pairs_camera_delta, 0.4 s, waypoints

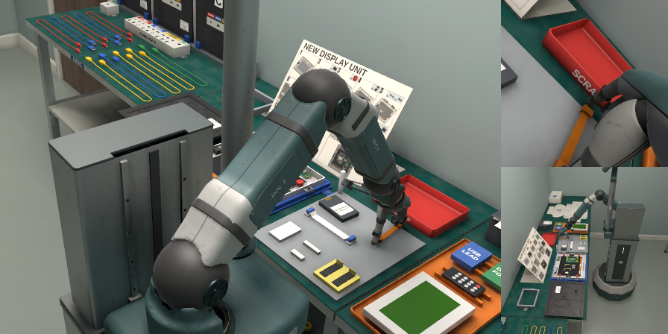R 333 151 1445, -5 84 53, 71 -35 61, 70, tips 15 -11 123, 15 105 124, 7 43 74. Base. Camera 900, 4 -85 -53

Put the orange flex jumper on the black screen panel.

position x=+0 y=+0 z=+0 rotation rx=+0.3 ry=-0.1 rz=+0.0 grip=-16 thumb thumb_x=+0 thumb_y=+13 thumb_z=+1 index index_x=+0 index_y=-10 index_z=+1 middle middle_x=+0 middle_y=+0 middle_z=+0 | base forward=+0 left=+0 turn_left=+0.0
